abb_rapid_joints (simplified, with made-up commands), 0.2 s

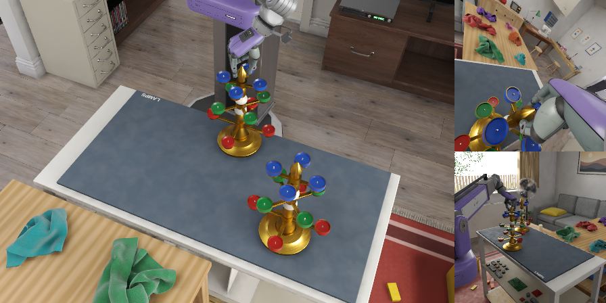R joints -50 103 102 -37 -100 82, 512 374 312, -1 0 -100, 76 -65 0, 9, tips 15 26 122, 15 68 123, 7 32 70, -9 28 65, -17 31 56. Torso joints 686. Base. Camera 1416 889 1163, -55 -35 -76, -53 85 0
MoveAbsJ [-49.5,102.7,101.9,-37.4,-100.3,82.1], v10, fine, tool0;
g_MoveTo 9.4;
Set_thumb [14.9,26.0,121.5];
Set_index [15.1,68.4,122.7];
Set_middle [6.9,32.5,70.2];
Set_ring [-8.7,28.4,64.8];
Set_little [-17.3,31.2,56.2];
Set_torso [686.4];
Set_base [0.0,0.0,0.0];

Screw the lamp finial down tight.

MoveAbsJ [-46.6,104.1,43.1,-28.9,-80.6,51.2], v1500, fine, tool0;
g_MoveTo 12.4;
Set_thumb [14.8,23.0,121.5];
Set_index [15.1,70.4,122.7];
Set_middle [6.8,32.1,70.4];
Set_ring [-8.3,28.5,63.5];
Set_little [-16.8,31.2,56.9];
Set_base [-0.1,0.2,0.0];
